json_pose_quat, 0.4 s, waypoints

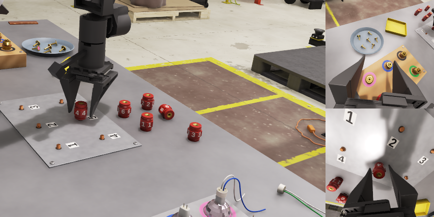R 386 -154 26, 1 1 -100, -74 68 0, 46. L 315 352 109, 64 -45 -62, -57 -82 2, 75. Camera 60 -1019 454, 48 78 -40, 87 -47 12
{"right": {"position": [0.386, -0.154, 0.026], "rotation": [0.004, -0.403, 0.915, 0.002], "gripper": 0.046}, "left": {"position": [0.315, 0.352, 0.109], "rotation": [0.136, 0.861, -0.264, 0.413], "gripper": 0.075}}

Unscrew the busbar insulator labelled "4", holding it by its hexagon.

{"right": {"position": [0.388, -0.156, 0.025], "rotation": [0.000, 0.031, 1.000, 0.002]}}
